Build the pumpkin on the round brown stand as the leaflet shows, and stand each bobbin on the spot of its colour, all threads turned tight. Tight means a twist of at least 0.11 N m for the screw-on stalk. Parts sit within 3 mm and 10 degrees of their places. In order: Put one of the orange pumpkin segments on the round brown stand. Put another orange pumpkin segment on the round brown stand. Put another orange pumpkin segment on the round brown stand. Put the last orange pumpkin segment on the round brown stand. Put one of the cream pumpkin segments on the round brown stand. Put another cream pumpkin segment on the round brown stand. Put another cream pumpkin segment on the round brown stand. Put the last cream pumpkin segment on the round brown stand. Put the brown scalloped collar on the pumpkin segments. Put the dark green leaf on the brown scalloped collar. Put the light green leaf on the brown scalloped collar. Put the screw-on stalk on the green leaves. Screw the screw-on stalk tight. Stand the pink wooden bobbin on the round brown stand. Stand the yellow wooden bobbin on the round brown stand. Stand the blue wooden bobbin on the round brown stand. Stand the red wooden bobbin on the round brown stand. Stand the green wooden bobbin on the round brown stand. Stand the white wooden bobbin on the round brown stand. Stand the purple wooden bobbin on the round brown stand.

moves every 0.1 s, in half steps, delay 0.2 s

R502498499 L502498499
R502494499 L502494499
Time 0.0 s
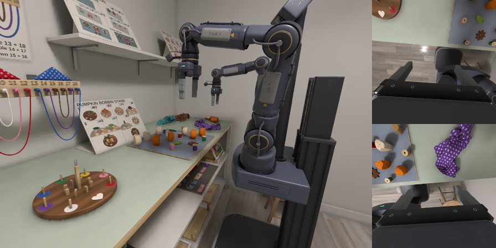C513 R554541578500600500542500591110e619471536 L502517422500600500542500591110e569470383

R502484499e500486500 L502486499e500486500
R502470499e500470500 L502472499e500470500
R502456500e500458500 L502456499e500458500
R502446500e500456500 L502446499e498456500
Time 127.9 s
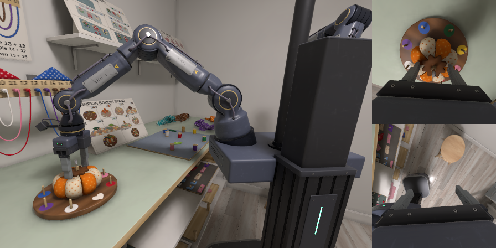C513 R666507516500600500599500512110e664437439 L411577376500600500503500600074e465470407

hold
L500466500
L501432502
L507408520500502502500
L516410543501504502500
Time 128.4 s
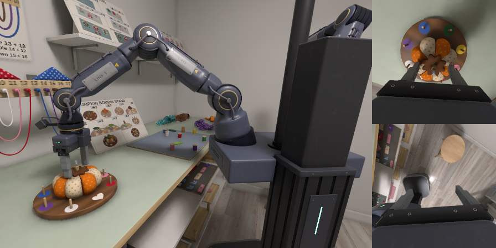C513 R666507516500600500599500512110e664437439 L411573376500600500503500600074e465469407

L524432572503506505500
L530460594505506505500
L535486609505508505500
L532500611504508507500
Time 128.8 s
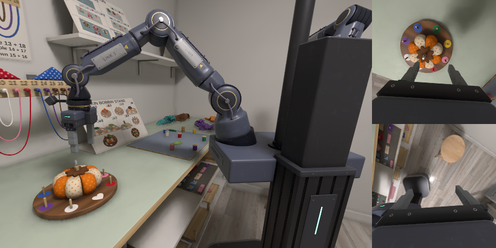C513 R666507516500600500599500512110e664437439 L414557386497600501506499600074e474457411

L534508613504508507500
L534510611504508507500
L534512611504508507500
L535512609504508507500
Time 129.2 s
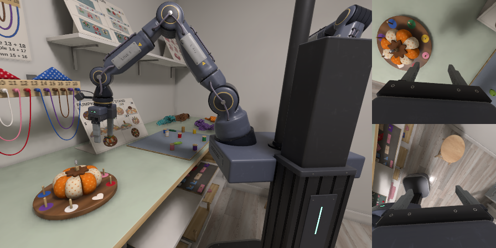C513 R666507516500600500599500512110e664437439 L421558409492600504511497599074e483449416

L534512611504508507500
L534510611502508507500
L534510611502508509500
L533510609504506509500
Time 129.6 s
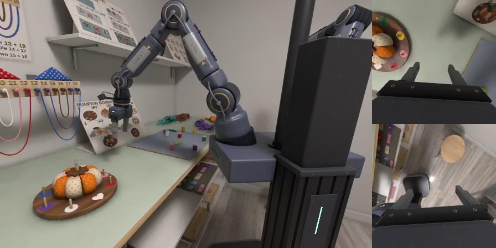C513 R666507516500600500599500512110e664437439 L428560432487599507517495598074e488446420

L533510609504506507500
L534510611504508507500
L535510609504508509500
L535510609504508509500
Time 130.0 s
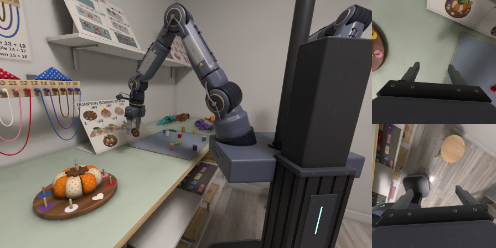C513 R666507517500600500599500512110e664437439 L435563455482598510522494597074e491445427

L535510609502508507500e510514558
L533510607502508507500e514516561
L532510611504508509500e520518569
L533510609504508509500
